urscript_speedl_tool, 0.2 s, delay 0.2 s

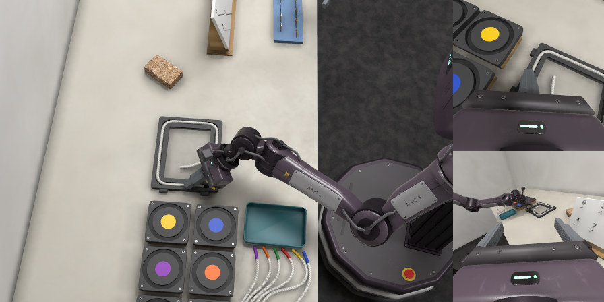R 260 1246 1085, -53 15 -83, -82 17 55, 110. L -50 1438 605, -68 69 -23, -32 0 95, 0. Camera 1467, 3 90 44, 100 -3 0

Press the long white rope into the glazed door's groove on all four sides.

speedl(in_tool([0.000, 0.000, 0.000, 0.00, 0.00, 0.00]), a=5) # right
rq_move(0) # right
speedl(in_tool([-0.015, -0.014, -0.021, 0.00, 0.00, 0.00]), a=5) # left
rq_move(255) # left
